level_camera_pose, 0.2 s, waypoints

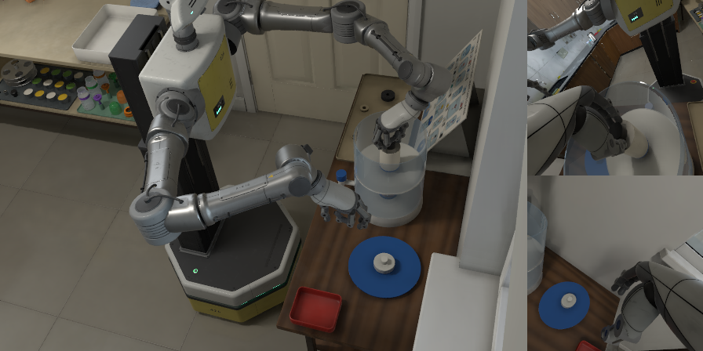R 33 1282 907, 0 100 0, 95 0 -31, 67, tips 12 9 134, 26 92 136, 7 93 136, -11 43 71. L 188 1345 1212, 0 100 0, 95 0 31, 28, tips 15 -27 134, 26 -71 136, 7 -73 136, -11 -43 71. Base. Camera 2382, -10 76 64, 99 13 0
R508820477500600500595500469067t500500500i500500500m500500500r500500500 L547836553500600500595500531028t500500500i500500500m500500500r500500500 B500500500

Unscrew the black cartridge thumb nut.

R508821477500600500595500469068 L547836553500600500595501531012t500495499i499503499m500503498r500500499
